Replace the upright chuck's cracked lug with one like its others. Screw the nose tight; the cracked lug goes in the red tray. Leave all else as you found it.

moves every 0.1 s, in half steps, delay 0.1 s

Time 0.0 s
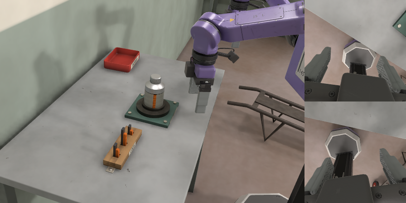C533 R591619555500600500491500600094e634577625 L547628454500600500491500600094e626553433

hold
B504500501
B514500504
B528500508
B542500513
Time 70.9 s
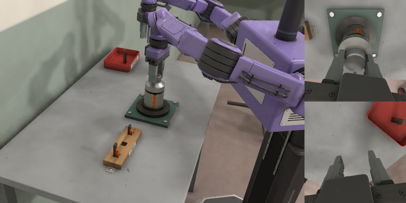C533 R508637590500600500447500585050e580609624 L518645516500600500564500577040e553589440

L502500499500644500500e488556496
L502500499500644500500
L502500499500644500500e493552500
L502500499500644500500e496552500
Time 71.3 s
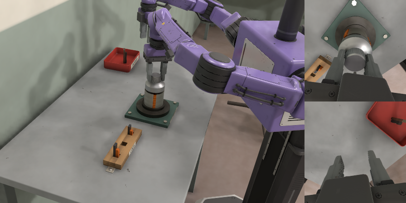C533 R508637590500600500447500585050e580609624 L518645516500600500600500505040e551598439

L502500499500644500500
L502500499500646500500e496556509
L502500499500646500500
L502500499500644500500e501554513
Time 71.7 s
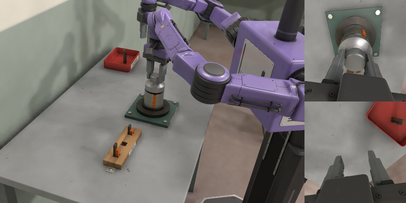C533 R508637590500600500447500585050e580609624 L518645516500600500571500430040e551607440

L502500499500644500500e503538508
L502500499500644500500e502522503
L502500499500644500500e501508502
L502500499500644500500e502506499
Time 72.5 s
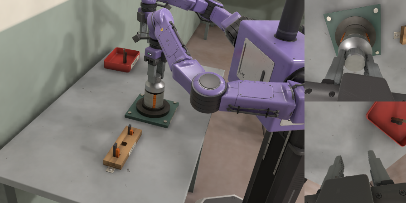C533 R508637590500600500447500585050e580609624 L518646516500600500424500435040e551612442

L502500499500632500500
L502500499500616500500
L502500499500578500500
L502500499500542500500
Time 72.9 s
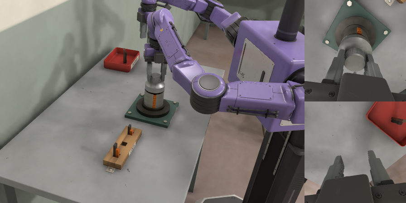C533 R508637590500600500447500585050e580609624 L518646516500600500400500503040e551614443

hold
hold
hold
hold
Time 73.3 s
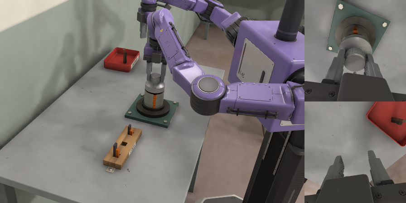C533 R508637590500600500447500585050e580609624 L518646516500600500401500514040e551614443

L502500499500500500513
hold
hold
hold
L500500500500486500500e500500500
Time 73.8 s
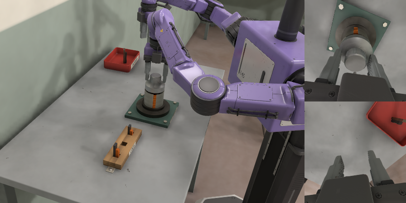C533 R508637590500600500447500585050e580609624 L518646516500600500401500514053e551614443

L500498500500460500500
L500498500500424500500e499482491
L499498498500392500500
L499500498500370500500
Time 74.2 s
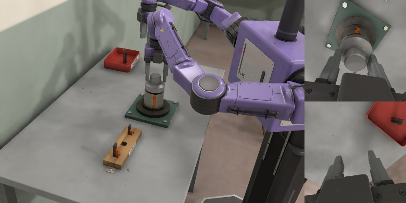C533 R508637590500600500447500585050e580609624 L518646516500600500400500496053e551613442

L499500498500360500500e499454484
L502500499500356500500
L502500499500356500500e502452489
L500498500500356500500
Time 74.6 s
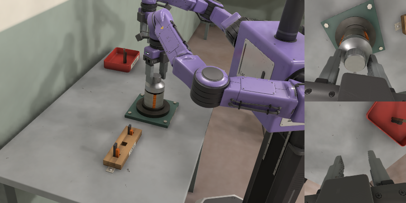C533 R508637590500600500447500585050e580610624 L518646516500600500438500421053e551603440

L500498500500356500500e506448494
L500498500500356500500
L500498500500356500500e507456500
L500500500500356500500
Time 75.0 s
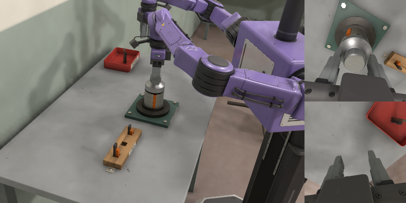C533 R508637590500600500447500585050e580609624 L518646516500600500516500401053e552594439

L500500500500356500500
L500500500500354500500e514448507
L500498500500354500500
L502498499500356500500e515456509
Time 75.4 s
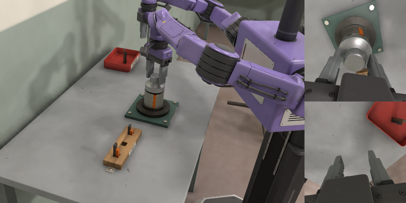C533 R508637590500600500447500585050e580609624 L518646516500600500577500437053e553588440

L500498500500356500500
L500500500500356500500
L500500500500356500500e524452518
L500500500500356500500
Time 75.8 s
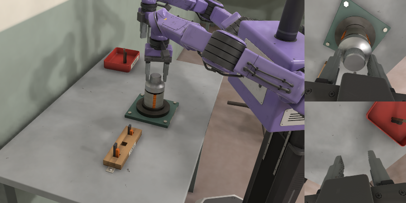C533 R508637590500600500447500585050e580609624 L518646516500600500597500524053e558578443

L502498499500356500500
L499498498500356500500e528460525
L500498500500356500500
L499500498502354499500e522474519
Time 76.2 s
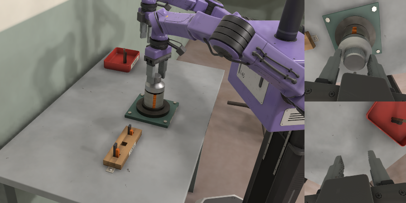C533 R508637590500600500447500585050e580609624 L518646516500600500557500582053e561572446

L500500500502354499500e516482514
L499500498500356500500e505494504
L502500499500356500500e500500500
L502500499500356500500e500498500
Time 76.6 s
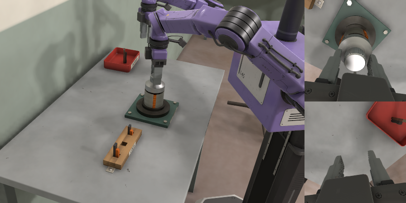C533 R508637590500600500447500585050e580609624 L518646516500600500468500595053e564569449

L502500499500356500500e500498500
L500498500500362500500e500500500
L500500500500372500500e501500502
L500500500500400500500
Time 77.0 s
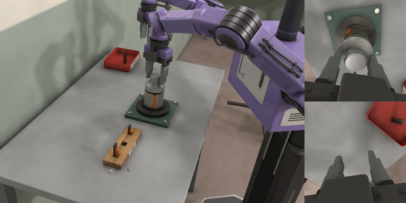C533 R508637590500600500447500585050e580609624 L518646516500600500409500542053e564569449

L500500500500440500500
hold
hold
L500500500500498500460
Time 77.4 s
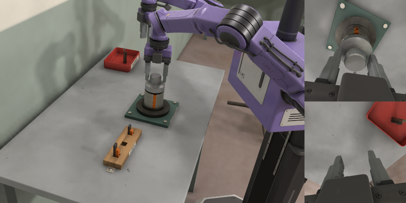C533 R508637590500600500447500585050e580609624 L518646516500600500400500508053e565568450

L499500498500500500460
L502500499500500500460
hold
L502500499500516500500
L502500499500542500500e486514485
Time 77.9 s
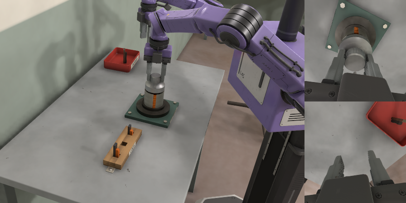C533 R508637590500600500447500585050e580609624 L518646516500600500400500508040e565568450

L502500499500576500500
L502500499500608500500e473532472
L502500499500630500500
L502500499500640500500e469544470
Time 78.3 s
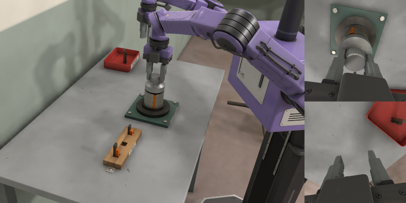C533 R508637590500600500447500585050e580609624 L518646516500600500409500541040e562570448

L502500499500644500500
L502500499500644500500e471552473
L502500499500644500500
L502500499500644500500e475554480
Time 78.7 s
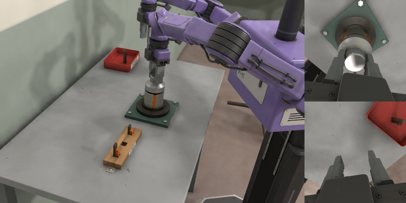C533 R508637590500600500447500585050e580609624 L518646516500600500467500594040e558577443

L502500499500644500500
L502500499500644500500e480554487
L502500499500644500500
L502500499500646500500e486552493
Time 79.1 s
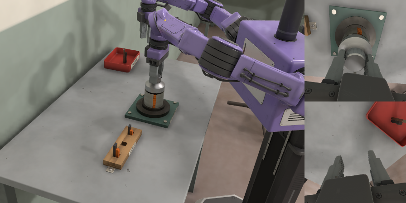C533 R508637590500600500447500585050e580609624 L518646516500600500547500588040e554586440

L502500499500646500500e486556497
L502500499500644500500
L502500499500644500500e491552501
L502500499500644500500e494550502
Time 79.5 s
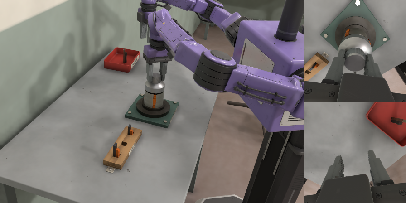C533 R508637590500600500447500585050e580609624 L518646516500600500597500525040e552595439

L502500499500644500500e494554506
L502500499500644500500
L502500499500644500500e496554509
L502500499500646500500
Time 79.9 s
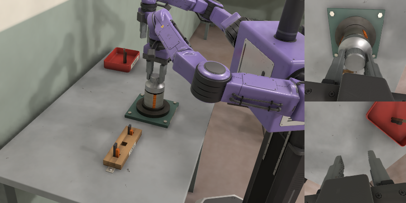C533 R508637590500600500447500585050e580609624 L518646516500600500578500438040e551605440

L502500499500646500500e502556515
L502500499500644500500e502536511
L502500499500644500500
L502500499500644500500e501508502
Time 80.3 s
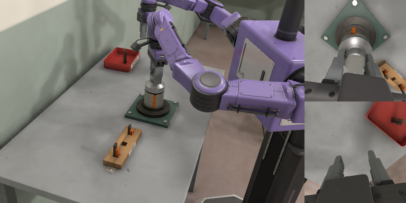C533 R508637590500600500447500585050e580609624 L518646516500600500507500400040e551612442

L502500499500644500500e500500500
L502500499500644500500e500492496
L502500499500644500500e501498494
L502500499500646500500
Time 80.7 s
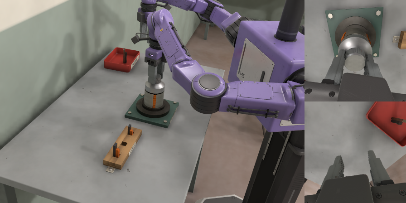C533 R508637590500600500447500585050e580609624 L518646516500600500431500427040e551612442

L502500499500640500500
L502500499502628499500
L502500499502598499500
L502500499502560499500
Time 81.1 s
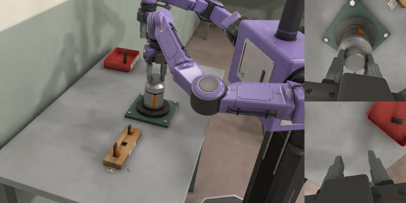C533 R508637590500600500447500585050e580609624 L518646516500600500400500496040e552616443

hold
hold
hold
hold
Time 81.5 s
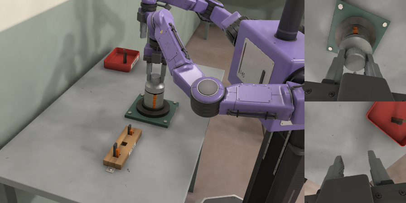C533 R508637590500600500447500585050e580609624 L518646516500600500401500514040e552616444

L502500499502500499513
hold
hold
hold
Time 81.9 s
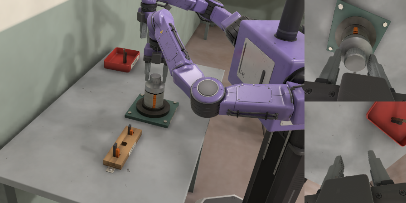C533 R508637590500600500447500585050e580609624 L518646516500600500401500515053e552617443

L500500500500494500500
L500500500500472500500
L500500500500442500500e497486495
L501498497500408500500
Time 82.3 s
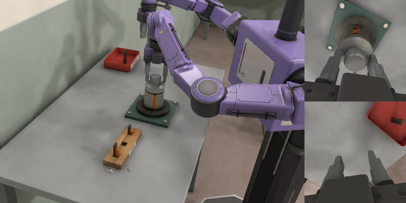C533 R508637590500600500447500585050e580609624 L518646516500600500400500502053e552615443

L502498499500382500500e496466486
L499498498500366500500
Re500498500 L500500500500358500500e497452488
L500500500500356500500
